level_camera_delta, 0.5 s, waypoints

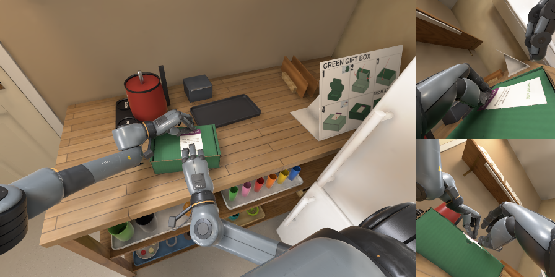R -55 490 368, -11 42 90, -14 -90 41, 18, tips 17 29 124, 25 64 125, 6 64 125, -13 40 67. L -64 510 508, 64 70 31, -55 70 -45, 0, tips 17 -46 120, 24 -54 126, 6 -52 124, -13 -41 61. Base. Head -24 48. Camera 597, 0 74 67, 100 0 0

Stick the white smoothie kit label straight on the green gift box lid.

R506497499498500501501t500500500i500501500m500501500r500500500 L498502501499499501501t498506500i500505499m500502500r500500500 B500500500 E501500
